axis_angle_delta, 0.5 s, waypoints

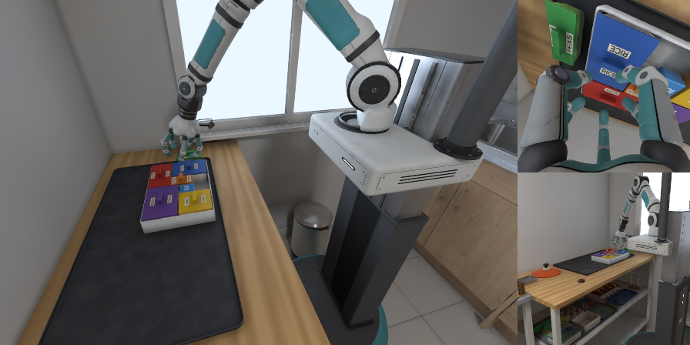R 592 -271 1012, 31 -11 -94, 52 85 7, 66, tips 0 -41 146, 39 -13 146, 24 33 146, -24 33 146, -39 -13 147. Base. Camera 476 544 1428, -18 -82 -55, -98 21 1

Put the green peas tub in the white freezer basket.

position: -0.5 -6.6 -0.3; rotation: 0.24 0.01 -0.97 33.0; gripper: 6.7; thumb: 0.0 0.0 0.0; index: 0.0 0.0 0.0; middle: 0.0 0.1 0.0; ring: 0.0 0.1 0.0; little: 0.0 0.0 0.0
base: 0.0 0.0 0.0
